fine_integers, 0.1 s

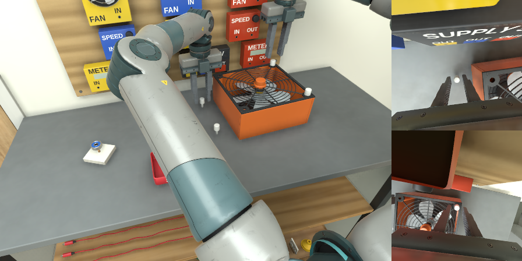R 763 -99 152, 7 0 -100, 5 -100 0, 35. L 732 175 39, 0 0 -100, 5 -100 0, 35. Base. Camera 3 355 546, 74 -15 -66, -24 -97 -5
76323,-9908,15182,31383,862,1102,3500,73179,17514,3927,-31390,-736,43,3500,0,0,0

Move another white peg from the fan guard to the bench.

76303,-9996,15092,31384,863,1105,3500,73200,17528,6915,-31390,-733,41,3500,-10,19,1
